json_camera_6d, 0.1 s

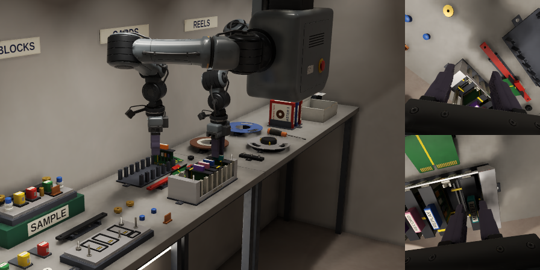R 58 69 2146, -2 96 28, 54 -22 81, 24. L -166 47 1957, -1 96 28, -12 -28 95, 60. Base. Camera 1626, 1 -96 -28
{"right": {"position": [0.058, 0.069, 2.146], "rotation": [-0.843, -0.165, 0.512, 0.537, -0.225, 0.813], "gripper": 0.024}, "left": {"position": [-0.166, 0.047, 1.957], "rotation": [-0.992, 0.024, -0.123, -0.125, -0.284, 0.951], "gripper": 0.060}, "base": [0.000, 0.000, 0.000]}

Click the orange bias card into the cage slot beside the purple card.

{"right": {"position": [0.048, 0.052, 2.148], "rotation": [-0.742, -0.200, 0.639, 0.670, -0.194, 0.717], "gripper": 0.024}, "left": {"position": [-0.166, 0.047, 1.957], "rotation": [-0.992, 0.024, -0.123, -0.125, -0.285, 0.950], "gripper": 0.060}, "base": [0.000, 0.000, 0.000]}
